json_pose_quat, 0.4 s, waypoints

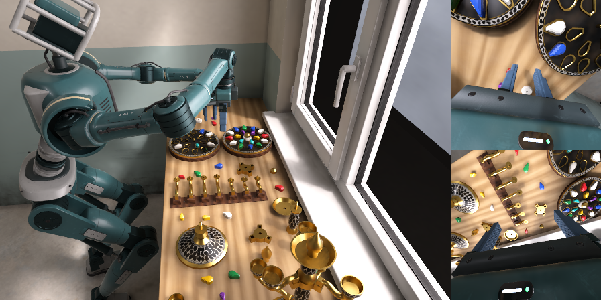R 498 -194 963, 0 0 -100, 39 92 0, 110. L 570 173 761, -1 -1 -100, -100 -1 1, 34. Base. Camera 158 -1090 1505, 30 76 -57, 93 -36 0
{"right": {"position": [0.498, -0.194, 0.963], "rotation": [0.002, -0.196, -0.981, 0.002], "gripper": 0.110}, "left": {"position": [0.570, 0.173, 0.761], "rotation": [0.005, 0.710, -0.704, -0.001], "gripper": 0.034}, "base": [0.000, 0.000, 0.000]}

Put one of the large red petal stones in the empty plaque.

{"left": {"position": [0.604, 0.212, 0.737], "rotation": [-0.001, 0.804, -0.595, 0.002]}}
